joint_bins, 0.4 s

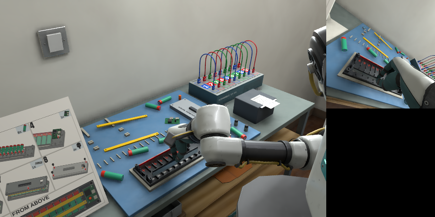R joints -28 26 132 -15 -82 66, 287 -379 63, 6 -6 -100, 65 -75 9, 0, tips 15 40 124, 16 52 126, 6 45 63, -10 42 56, -22 41 51. Torso joints 430. Base. Camera 207 231 595, 16 -84 -51, -98 -18 -1

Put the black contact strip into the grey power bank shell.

128 120 121 123 136 125 0 128 128 128 128 128 128 128 128 128 128 128 128 128 128 128 128 128 128 128
